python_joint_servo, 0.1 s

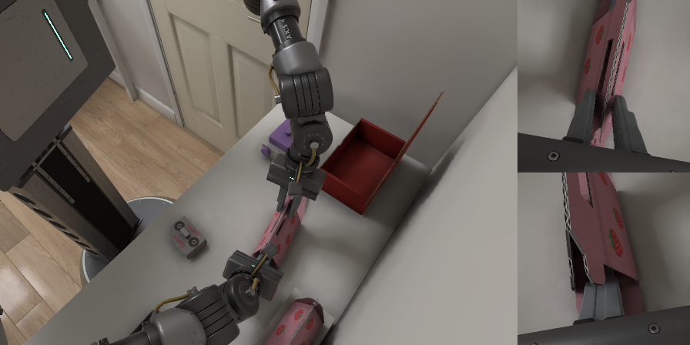R joints 70 28 -97 79 -34 10 -124, 580 -58 17, 9 69 -72, 99 -13 0, 0. L joints 94 10 -116 74 -49 21 -118, 593 39 95, -5 -34 -94, -99 14 0, 20. Torso joints 799. Base. Camera 642 -292 763, -18 51 -84, 94 33 0
right.servo_j([1.217, 0.481, -1.691, 1.384, -0.592, 0.176, -2.160])
right.gripper.move(0.000)
left.servo_j([1.640, 0.173, -2.022, 1.283, -0.855, 0.364, -2.060])
left.gripper.move(0.020)
torso.move(0.799)
base.move(0.000, 0.000, 0.000)

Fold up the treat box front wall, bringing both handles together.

right.servo_j([1.214, 0.472, -1.697, 1.371, -0.596, 0.178, -2.162])
left.servo_j([1.634, 0.169, -2.027, 1.270, -0.851, 0.369, -2.070])
left.gripper.move(0.016)
